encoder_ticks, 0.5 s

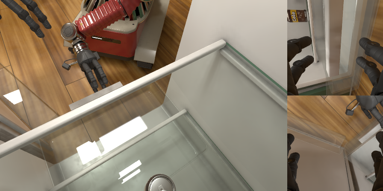R joints 85 31 -62 115 62 -107 -19, 545 -111 429, 0 0 -100, 0 100 0, 126, tips 18 -74 147, 18 74 147, -18 74 147, -18 -74 147. L joints 42 -8 -60 55 -64 -93 117, 539 76 193, 68 66 -33, -23 -23 -95, 75, tips 19 46 147, 18 -45 147, -18 -46 147, -18 46 147. Torso joints 12. Camera 868 294 733, -52 -8 -85, -22 97 4
3014,2402,1337,3352,2753,829,1833,126,18,-74,147,18,74,147,-18,74,147,-18,-74,147,2526,1954,1367,2671,1321,986,3378,75,19,46,147,18,-45,147,-18,-46,147,-18,46,147,12

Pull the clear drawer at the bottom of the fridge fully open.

3016,2402,1338,3354,2754,827,1834,126,18,-74,147,18,74,147,-18,74,147,-18,-74,147,2460,1995,1385,3012,1399,906,3146,76,19,46,147,18,-45,146,-18,-46,146,-18,46,147,11
